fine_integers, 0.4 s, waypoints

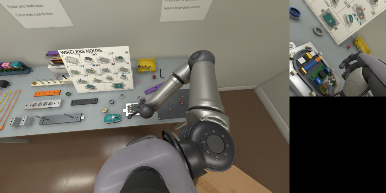R 351 -78 50, 2 3 -100, 99 -16 1, 29, tips 13 10 91, 13 68 92, 6 37 62, -8 34 55. Base. Head -20 64. Camera 110 -22 684, 42 -15 -90, -34 -94 0
35134,-7830,4996,-23781,-20292,-531,2933,1320,1037,9062,1282,6801,9179,569,3660,6212,-811,3380,5495,0,0,0,-3451,11090

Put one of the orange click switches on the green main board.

34705,-15637,4828,-18239,-25458,-476,2953,1328,1010,9055,1355,6798,9185,569,3727,6155,-811,3374,5440,11,6,3,-3446,11084
